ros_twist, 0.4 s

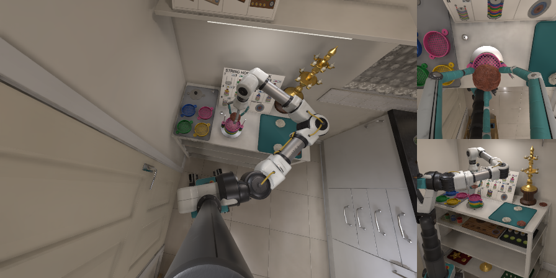R 456 -263 199, 0 0 -100, -79 -61 0, 69, tips 0 -40 199, 36 20 199, -36 21 199. Base. Camera 49 -18 1017, 33 -5 -94, -17 -99 0

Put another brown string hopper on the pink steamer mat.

twist: {linear: {x: 0.000, y: 0.001, z: -0.160}, angular: {x: 0.00, y: 0.00, z: 0.00}}
gripper: {position: 0.054}
thumb: {thumb_x: 0.000, thumb_y: 0.000, thumb_z: 0.000}
index: {index_x: 0.000, index_y: 0.000, index_z: 0.000}
middle: {middle_x: 0.000, middle_y: 0.000, middle_z: 0.000}
cmd_vel: {linear: {x: 0.000, y: 0.000}, angular: {z: 0.000}}
